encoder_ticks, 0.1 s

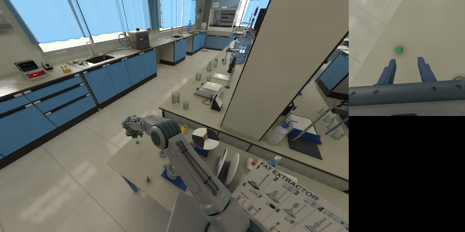R joints -55 66 15 58 -33 45 52, 434 632 126, 27 16 -95, 48 -88 -1, 44. Torso joints 564. Base. Camera 2 179 842, 70 25 -67, 34 -94 0
1418,2801,2219,2708,1672,2558,2643,44,564,0,0,2048

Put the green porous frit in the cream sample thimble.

1419,2887,2245,2611,1651,2532,2529,44,564,0,0,2048
